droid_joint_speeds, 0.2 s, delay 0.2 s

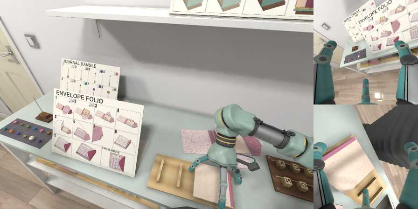R joints 54 53 -61 116 149 -130 11, 313 -232 80, -48 19 -86, -8 96 25, 142, tips 0 -97 137, 84 48 137, -84 48 137. L joints 135 24 103 140 48 130 49, 339 452 295, 89 -17 -42, -21 -98 -5, 142, tips 0 82 147, 71 -41 147, -71 -41 147. Torso joints 379. Base. Camera 111 -8 607, 78 -8 -62, -10 -100 0

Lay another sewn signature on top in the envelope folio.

[-0.12, -0.02, 0.03, -0.05, -0.13, 0.03, -0.09, 0.00, 0.000, 0.000, 0.000, 0.000, 0.000, 0.000, 0.000, 0.000, 0.000, 0.00, 0.00, 0.00, 0.00, 0.00, 0.00, 0.00, 0.00, 0.000, 0.000, 0.000, 0.000, 0.000, 0.000, 0.000, 0.000, 0.000, 0.001, 0.000, 0.000, 0.00]
